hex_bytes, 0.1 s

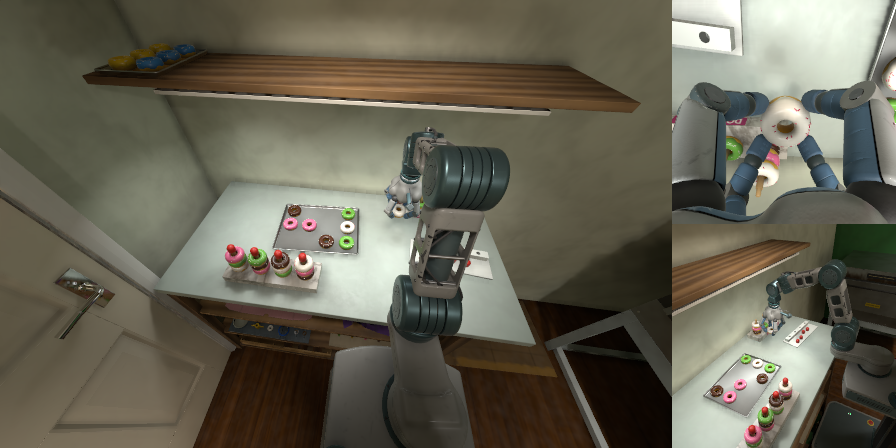R 232 578 584, 4 99 14, -62 -8 78, 50, tips 0 -34 156, 37 0 157, 0 35 157, -33 0 156. Base. Camera 707, 0 75 66, 100 0 0

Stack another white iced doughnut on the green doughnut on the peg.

6E18147CA800800800C88800800800800800800800800800800800800800800800
